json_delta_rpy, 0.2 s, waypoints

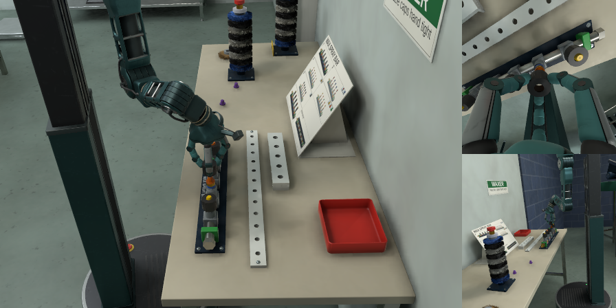R 249 -246 159, 0 0 -100, -92 -38 0, 33, tips 0 -25 152, 22 13 152, -21 12 152. Base. Camera 138 -1230 895, 14 80 -58, 98 -20 -3

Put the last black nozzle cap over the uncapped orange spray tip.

{"arm": {"position": {"x": -0.2, "y": -2.3, "z": -18.6}, "rotation": {"roll": -0.4, "pitch": 0.3, "yaw": -0.3}, "grip": 0.12, "thumb": {"thumb_x": 0.0, "thumb_y": 9.4, "thumb_z": -3.6}, "index": {"index_x": -11.1, "index_y": -9.1, "index_z": -5.9}, "middle": {"middle_x": 12.2, "middle_y": -7.1, "middle_z": -5.2}}, "base": {"forward": 0.1, "left": 0.0, "turn_left": 0.0}}
